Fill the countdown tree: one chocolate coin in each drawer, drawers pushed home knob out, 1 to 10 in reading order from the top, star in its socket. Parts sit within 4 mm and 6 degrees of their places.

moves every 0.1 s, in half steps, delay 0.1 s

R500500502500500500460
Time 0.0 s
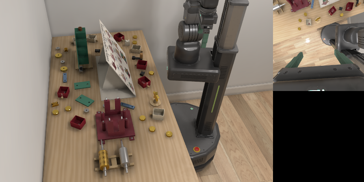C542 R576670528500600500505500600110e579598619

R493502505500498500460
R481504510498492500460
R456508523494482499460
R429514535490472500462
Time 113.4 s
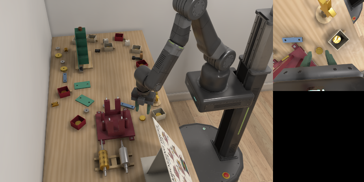C542 R514762503500600501595500467046e555620513

R501506496
hold
hold
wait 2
R502500502
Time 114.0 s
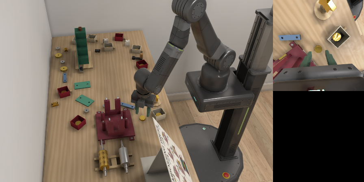C542 R514763502500600500595500467046e554621510

R501500504
hold
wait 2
R502506502
R503516505
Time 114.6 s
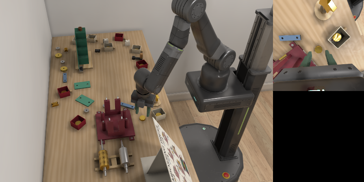C542 R514764502500600500595500467046e553622511

R503528505
R503534503
R502528502
R502516502
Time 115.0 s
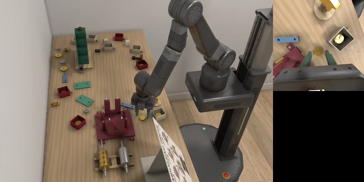C542 R514769503500600500595500467046e550625508

hold
hold
R502498500500500500481
hold
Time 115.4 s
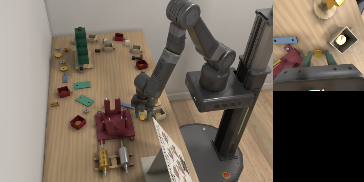C542 R514771503500600500595500467046e548627507

hold
hold
hold
hold
R502492502
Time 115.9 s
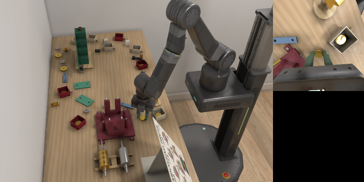C542 R514771503500600500595500467030e548627507

R502482509
R502472527
R503468552
R504470583
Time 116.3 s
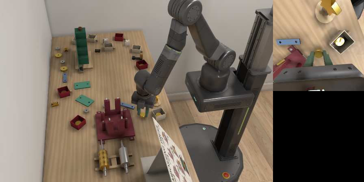C542 R514767507500600500595500467030e550624510

R505476608500498500500
R506480622
R507482626
R507484626500498500500
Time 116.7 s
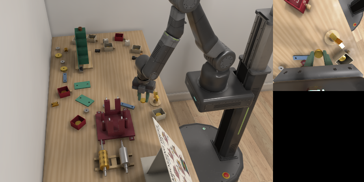C542 R515762530500600499595500468030e550619524

R507484626
R507484625502498500500
R506486620
R507496600
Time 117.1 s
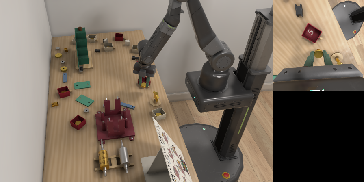C542 R516759557500600499595499470030e550615542

R504504575
R501510543
R500510518
hold
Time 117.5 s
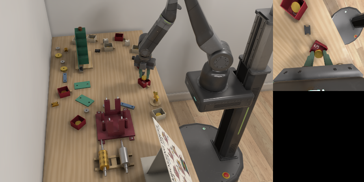C542 R517760571500600499595500470030e548616553

hold
R502500498
hold
hold
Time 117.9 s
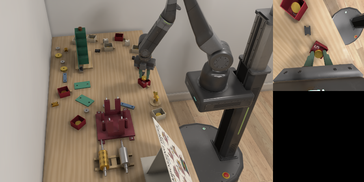C542 R517761571500600500595500470030e548617553

R502500500
R503504503
R503508503
R504512501
R502516498
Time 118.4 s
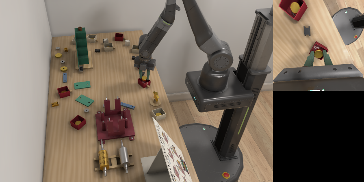C542 R517762571500600500595500470030e547617553

R502518498
R502520500
R502524500
R502528500
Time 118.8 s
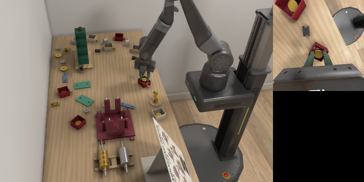C542 R517766571500600500595500470030e544619553

R500514500500500502505
hold
hold
hold
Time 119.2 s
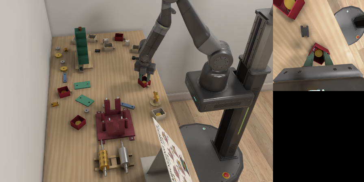C542 R517769571500600500595500470032e540622554

hold
hold
hold
R502500498
R503500497
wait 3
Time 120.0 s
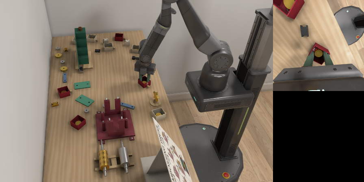C542 R517769571500600500595500470032e540622553

R502498500500490500500
R502496500500476500500
R502494498500456500500
R502496498500438500500
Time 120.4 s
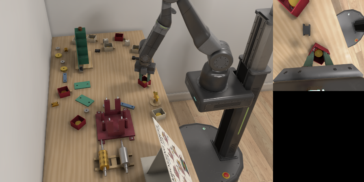C542 R517769571500600500598500482032e540622554

R502498498500428500500
R502498500500424500500
R502498500500422500500
R502498500500422500500
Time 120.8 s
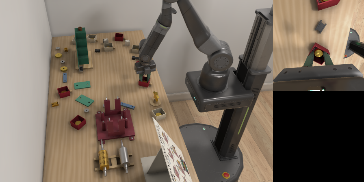C542 R518768571500600500593500536032e541622553

R502498500500424500500
R502498500500424500500
R500500498500422500500
R500500498500422500500
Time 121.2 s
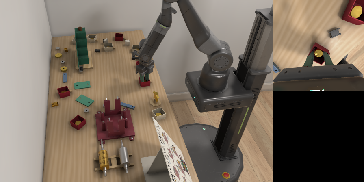C542 R518768571500600500558500581032e541622554

R502498500500424500500
R502498500500424500500
R502500500500426500500
R502502498500430500500
